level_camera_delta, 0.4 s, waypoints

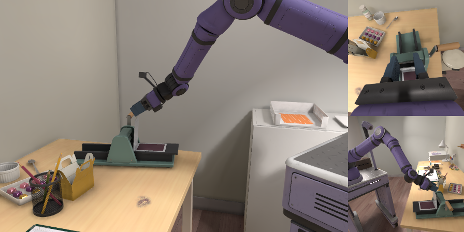R -146 261 1109, -83 55 4, 5 0 100, 34. Camera 472, 0 25 97, 100 -1 0

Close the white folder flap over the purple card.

R565523497499500497499
